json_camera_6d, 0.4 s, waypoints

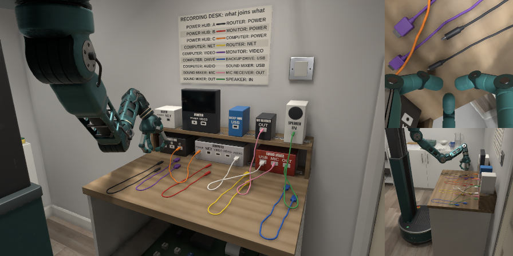R -170 101 1069, 2 96 26, -100 0 7, 20, tips 0 -18 137, 16 9 137, -16 9 136. Base. Camera 430, -2 -97 -26
{"arm": {"position": [-0.170, 0.101, 1.069], "rotation": [-0.064, 0.263, -0.963, -0.998, 0.002, 0.067], "gripper": 0.020, "thumb": [0.000, -0.018, 0.137], "index": [0.016, 0.009, 0.137], "middle": [-0.016, 0.009, 0.136]}, "base": [0.000, 0.000, 0.000]}

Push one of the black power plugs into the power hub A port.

{"arm": {"position": [-0.156, 0.102, 1.066], "rotation": [-0.087, 0.264, -0.961, -0.996, -0.004, 0.089], "gripper": 0.020, "thumb": [0.000, -0.018, 0.137], "index": [0.016, 0.009, 0.137], "middle": [-0.016, 0.009, 0.136]}, "base": [0.000, 0.000, 0.018]}
